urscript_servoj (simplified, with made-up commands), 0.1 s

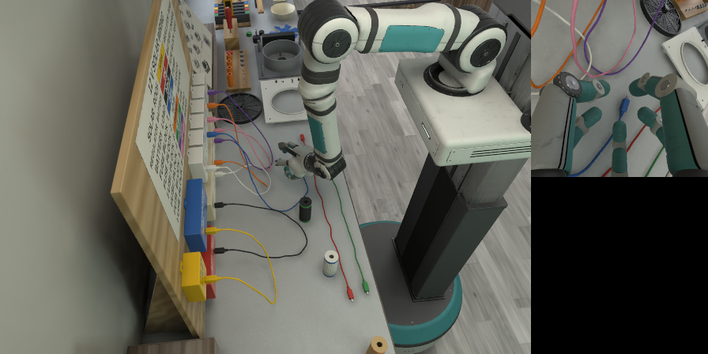R joints -10 70 121 65 -56 120, 457 -119 96, 37 -70 -61, -93 -28 -24, 46, tips 0 -31 146, 30 -10 146, 19 25 147, -18 25 147, -29 -10 147. Torso joints 922. Base. Camera 561 767 1059, -1 -65 -76, -100 8 -5
servoj([-0.1782, 1.2138, 2.1153, 1.1303, -0.9792, 2.1010])
rq_move(180)
set_thumb([0.000, -0.031, 0.146])
set_index([0.030, -0.010, 0.146])
set_middle([0.019, 0.025, 0.147])
set_ring([-0.018, 0.025, 0.147])
set_little([-0.029, -0.010, 0.147])
set_torso([0.922])
set_base([0.000, 0.000, 0.0000])

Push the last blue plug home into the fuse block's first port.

servoj([-0.1635, 1.2258, 2.1141, 1.1067, -0.9870, 2.1101])
set_ring([-0.018, 0.025, 0.146])
set_little([-0.029, -0.009, 0.146])
